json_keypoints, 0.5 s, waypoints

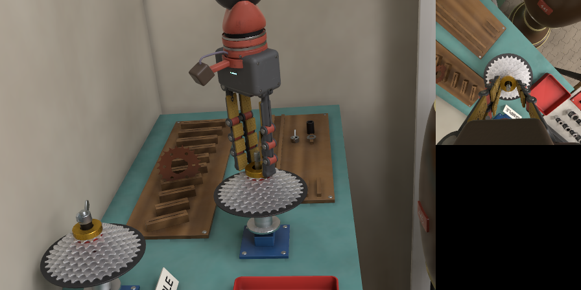R 471 41 153, 0 0 -100, -64 77 0, 39. Base. Camera 446 867 577, 9 -90 -43, -99 -4 -12
{"arm": {"points": [471.3, 41.3, 272.7, 489.6, 18.8, 152.7, 451.9, 63.7, 152.8]}, "base": [0.0, 0.0, 0.000]}

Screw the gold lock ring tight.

{"arm": {"points": [472.1, 41.3, 273.2, 482.3, 8.8, 153.1, 460.3, 74.0, 153.3]}}
